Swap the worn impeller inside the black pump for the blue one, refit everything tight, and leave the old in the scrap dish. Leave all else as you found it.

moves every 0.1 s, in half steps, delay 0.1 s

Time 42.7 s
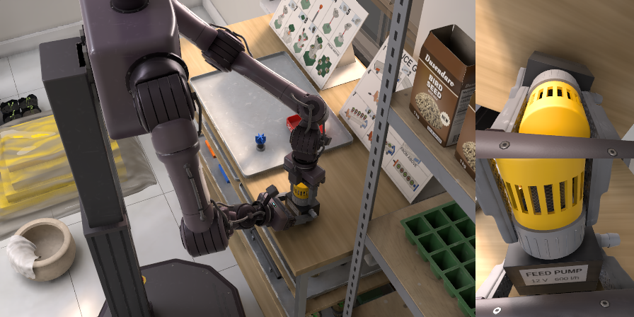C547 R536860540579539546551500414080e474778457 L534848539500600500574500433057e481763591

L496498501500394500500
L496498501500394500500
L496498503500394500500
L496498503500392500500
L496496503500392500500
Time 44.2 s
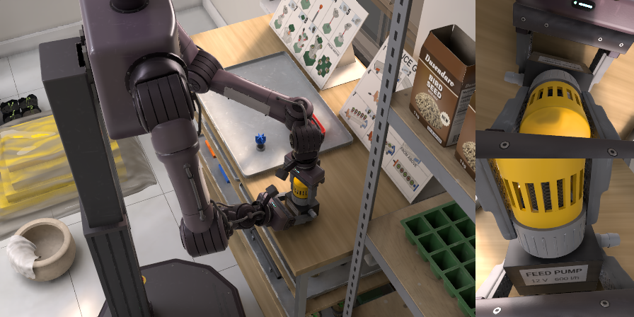C547 R535860540579539547551500414080e474778457 L534848539501600500429500571057e465774585

R500498500 L496496501500430500500e503498495
L498490500500460500500
L498488500e508496498
L498490500e510494500
L498494500500500500500
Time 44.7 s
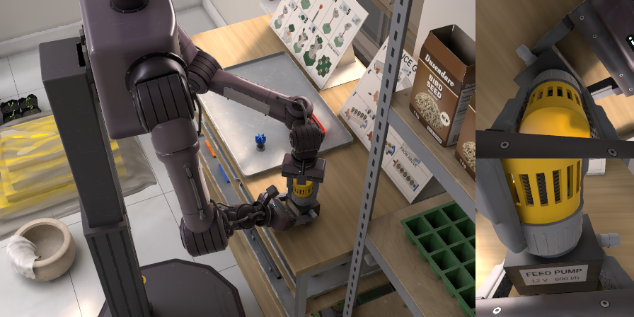C547 R536860539580539546550500414080e474778457 L534846539500600500403500524057e465774584

hold
L498498500
hold
Le513494504
Le520490506
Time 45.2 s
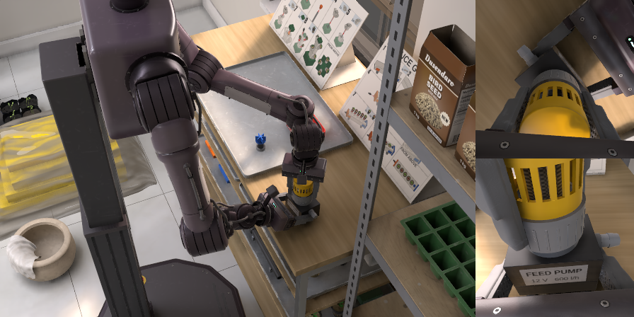C547 R536860539580539546550500414080e474778457 L534846539500600500403500524057e466774584

L498494500498502500500e520488506
L498478502498508500500e512492500
L497464507500516500500
L502460520500530500500e500500492
L508468543500546500500e505498503
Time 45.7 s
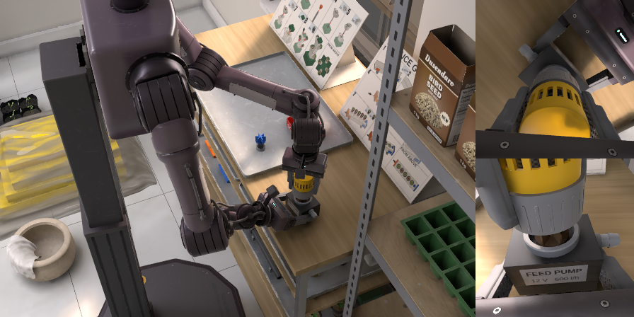C547 R536860539580539546550500414080e474778457 L534842539500600500405500530057e468772585

L521490575500560500500e507496527
L530510602500570500500e509494547
L532520612500574500500e518484564
L531524606500572500500
L522536581500564500500
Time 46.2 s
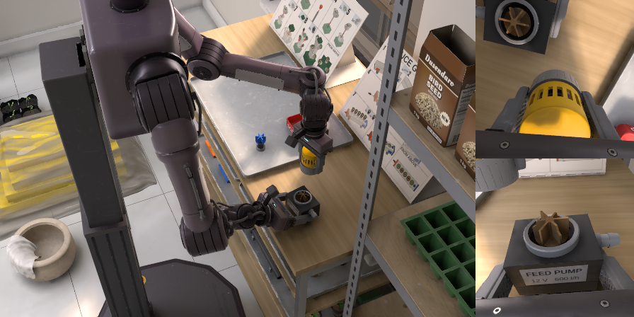C547 R536860540580539546550500414080e474778457 L542841564500600500443500582057e470771594

L514548552500552498500
L505544526502534498500
L500532508502516498500
L498516500500506498500
hold
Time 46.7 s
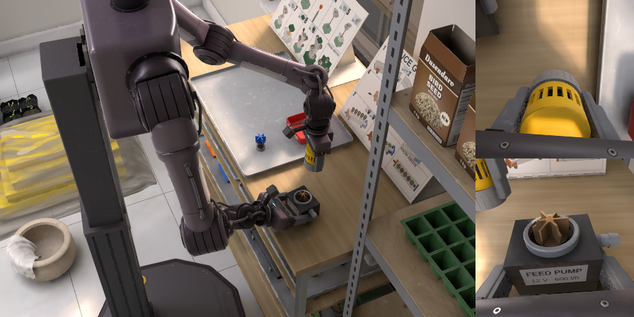C547 R536860539580539546550500414080e474778457 L545853574500600500474500597057e474766603

L496498501500500500500
hold
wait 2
L497496496
hold
hold
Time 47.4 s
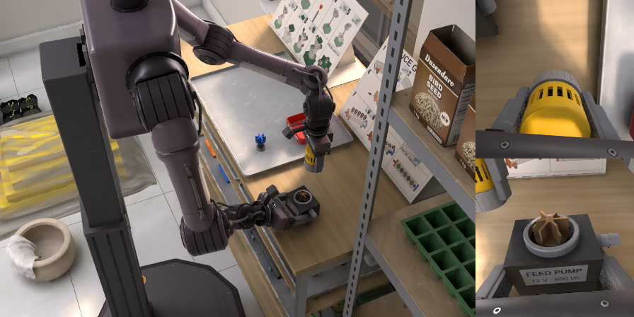C547 R536860539580539546550500414080e474778457 L545853574500600500474500597057e474766603

L498500500
L498514500
L496528501
L496536499
L498538498
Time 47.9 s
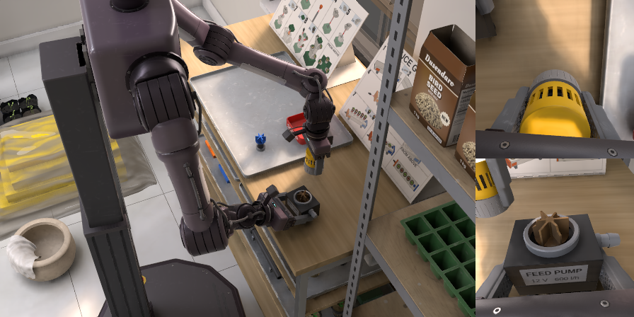C547 R536860540580539546550500414080e474778457 L545856573500600500474500597057e475766602

L498532500
L498520502500500500515
L498508500
hold
hold
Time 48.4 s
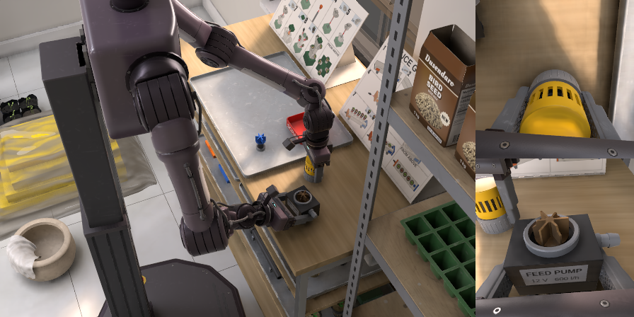C547 R536860539580539546550500414080e474778457 L545863573500600500474500597057e476765599

hold
hold
L496498501
hold
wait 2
L496478501500506500500
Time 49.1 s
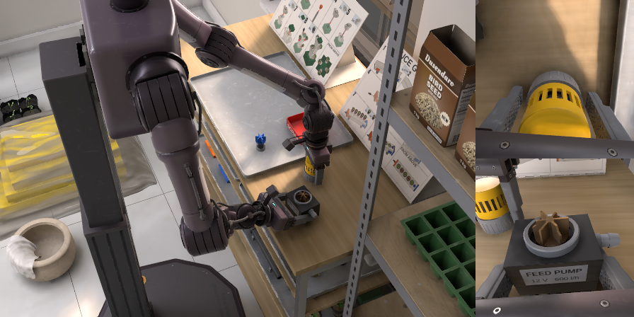C547 R536860539580539546550500414080e474778457 L545864573500600500474500597072e476765599

L498454500500512500500
L498426500500520500500
L495406497500530498497
L493402485499542494500
L487414466497554493500e505494515
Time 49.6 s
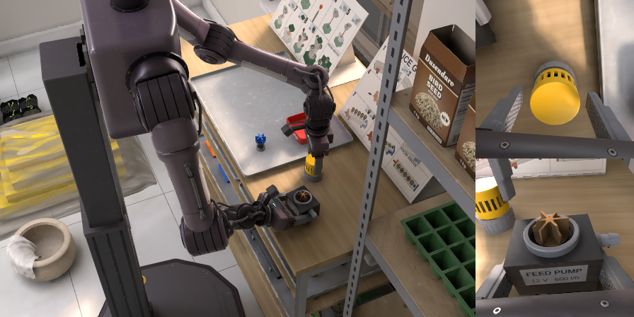C547 R536860539580539546550500414080e474778457 L545849573501600500489500599072e474766604

L479446435491570485500
L473478412488582480483
L466492399488586478500
L464494399485584476491
L469498412486576478500
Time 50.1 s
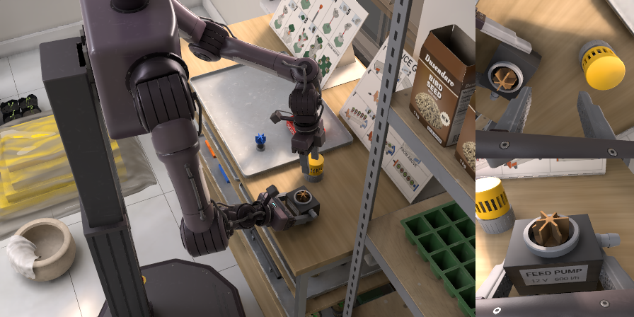C547 R536860539580539546550500414080e474778457 L540837554513598487554504584052e470768609

L477508433488562482500
L486528458494536489500
L493546483497512496500
L495546495
L496532499500500500478
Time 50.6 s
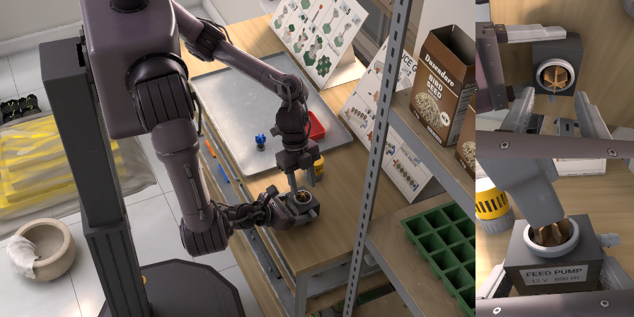C547 R536860539580539546550500414080e474778457 L535843538516595473586500551046e468769610

L496516501
hold
hold
hold
hold
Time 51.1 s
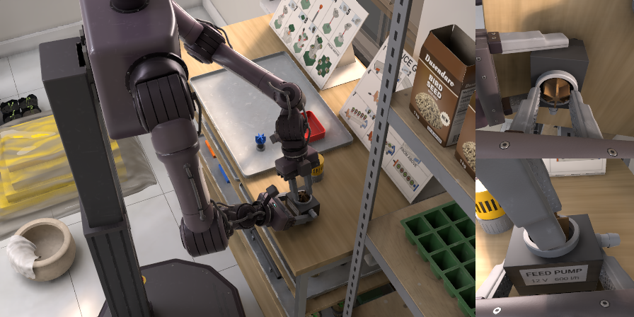C547 R536860539580539546550500414080e474778457 L534847538516595473586500551028e468769609

hold
L498498500500500500495
hold
hold
hold
L498498502
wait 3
L498478502500500498504
L498458502
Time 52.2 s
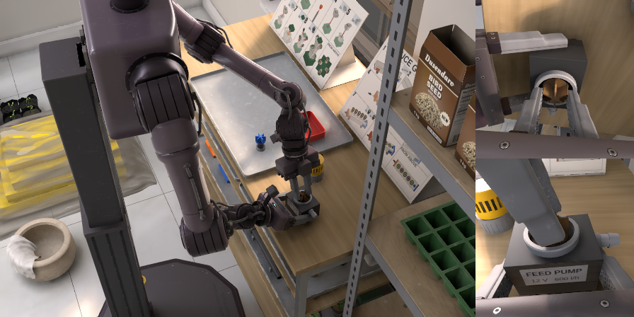C547 R536860539580539546550500414080e474778457 L534847538516595473586500551028e468769609

L498440500500500500500
L499432504500498500500
L501428526500492500500
L503436556500484500500
L505470591500474500500
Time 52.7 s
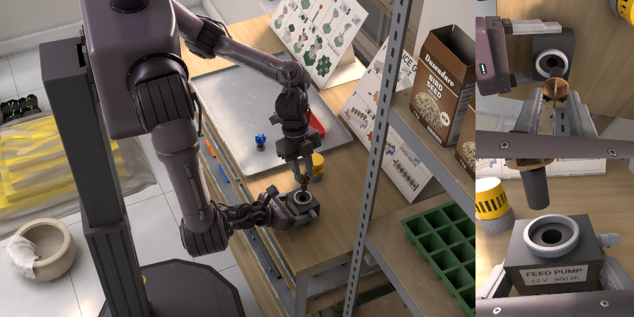C547 R536860539580539546550500414080e474778457 L535830542518595473584500554027e468768612

L509504619500466502500
L511518628500462500500
L511518628500462500500
L510520626500462500500
L513518628500462500500
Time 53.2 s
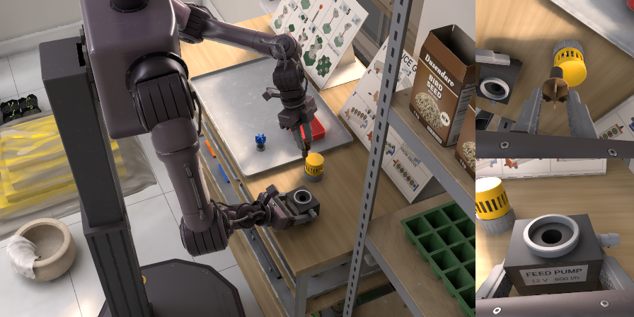C547 R536860540580539546550500414080e474778457 L538831575525595480562500579027e458766627

L511518628500462500500e467480541
L508520627502462498500e472480536
L508518617502464498500
L508514604500468500500
L505510577500476500500
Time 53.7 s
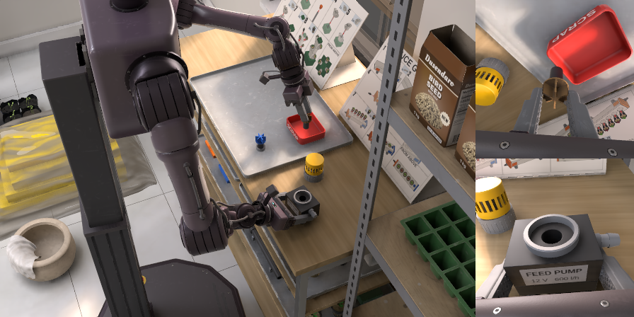C547 R536860540580539546550500414080e474778457 L541836606530595489533500594027e449762638

L503506546502486500500
L500502520502492500500
hold
L498498498
hold
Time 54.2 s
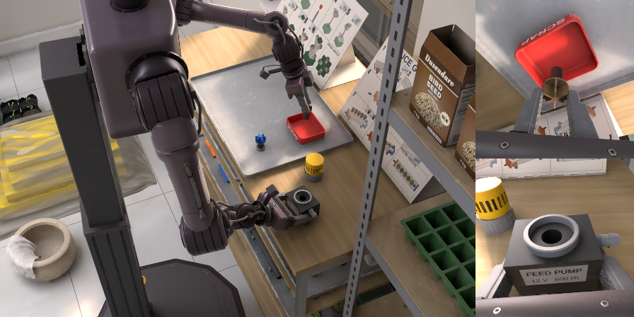C547 R536860540580539546550500414080e474778457 L542838619531595494521500598027e447761639

L498500498
L498516498
L498534498
L498548500
L498552502
L498540502
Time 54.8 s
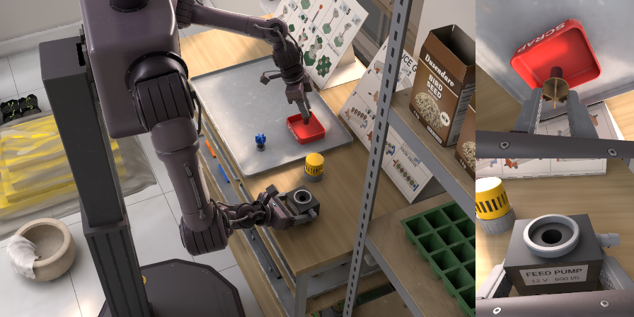C547 R536860540580539546550500414080e474778457 L542844619531595493521500598027e448762638

L498524500500500500523
L498510498
hold
hold
hold
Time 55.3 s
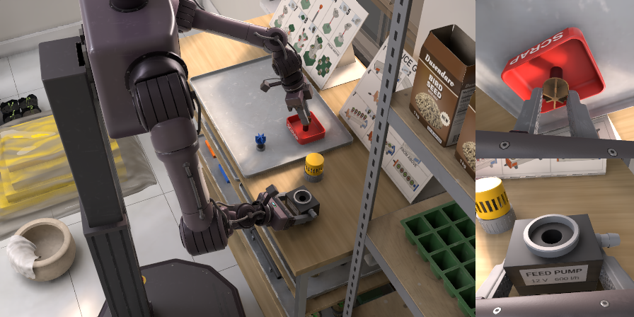C547 R536860540580539546550500414080e474778457 L543852619531595493521500598027e449763636

hold
hold
hold
hold
hold
hold
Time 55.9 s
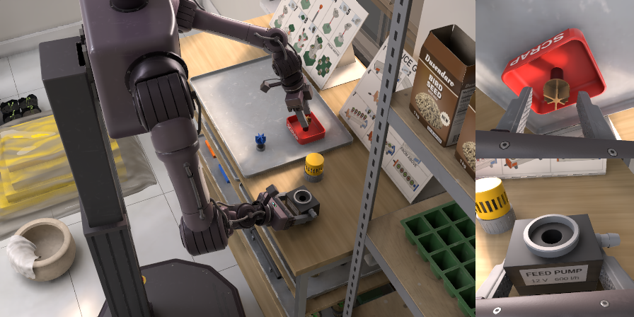C547 R536860540580539546550500414080e474778457 L542852619530595493521500598050e449763636

hold
hold
L499498496
hold
L498498498
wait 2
L498482498
L495464497
L486448492
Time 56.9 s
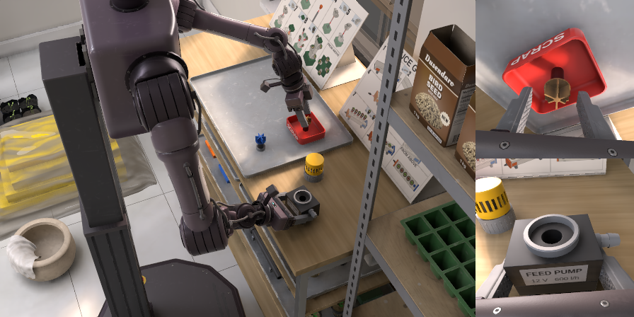C547 R536860540580539546550500414080e474778457 L542851619530595493521500598050e448763636

L473442485
L443460470500496500500
L416488457500494502500
L400504448500492502500
L400506448500492502500e436492515
